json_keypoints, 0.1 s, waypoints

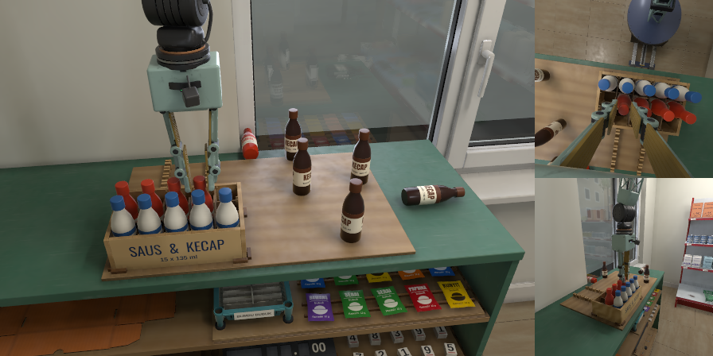R 673 -186 165, 0 0 -100, 0 100 0, 32. Base. Camera -77 -256 647, 83 -7 -55, -10 -99 -2
{"arm": {"points": [673.2, -186.1, 285.5, 673.4, -212.1, 165.5, 673.3, -160.0, 165.5]}, "base": [0.0, 0.0, 0.000]}

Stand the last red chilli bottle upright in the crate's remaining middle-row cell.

{"arm": {"points": [678.2, -187.6, 325.7, 678.4, -213.8, 205.7, 678.4, -161.7, 205.6]}, "base": [0.4, 0.0, 0.000]}
